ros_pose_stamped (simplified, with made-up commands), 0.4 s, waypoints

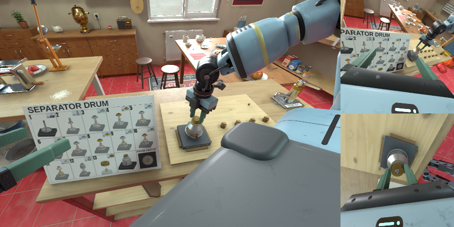R 392 -373 144, 1 2 -100, -100 -3 -1, 38. L 415 55 337, 49 -79 -38, -82 -57 12, 110. Base. Head -38 44. Camera 161 -51 534, 57 -44 -69, -62 -79 0
right_pose: {position: {x: 0.3917, y: -0.3729, z: 0.1439}, orientation: {x: -0.717, y: 0.697, z: 0.004, w: 0.010}}
right_gripper: {position: 0.0376}
left_pose: {position: {x: 0.4153, y: 0.0549, z: 0.3366}, orientation: {x: 0.751, y: -0.355, z: 0.467, w: 0.303}}
left_gripper: {position: 0.1100}
base: {forward: 0.0000, left: 0.0000, turn_left: 0.000}
head: {pan: -0.664, tilt: 0.766}

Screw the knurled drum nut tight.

right_pose: {position: {x: 0.3917, y: -0.3729, z: 0.1479}, orientation: {x: -0.717, y: 0.697, z: 0.004, w: 0.009}}
right_gripper: {position: 0.0522}
left_pose: {position: {x: 0.4155, y: 0.0558, z: 0.3371}, orientation: {x: 0.751, y: -0.355, z: 0.468, w: 0.302}}
base: {forward: -0.0002, left: -0.0002, turn_left: 0.000}
